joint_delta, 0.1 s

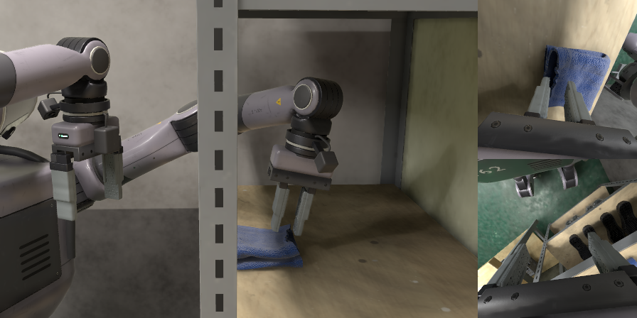R joints 139 0 -88 83 -41 97 -93, 274 51 1060, 0 0 -100, 0 100 0, 94. L joints 120 21 -108 47 -56 111 -36, 524 225 1003, -17 -9 -98, -87 -45 20, 26. Torso joints 213. Camera 796 -557 1317, -41 88 -24, 91 42 0

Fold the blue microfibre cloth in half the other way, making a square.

L509485499479485499485500
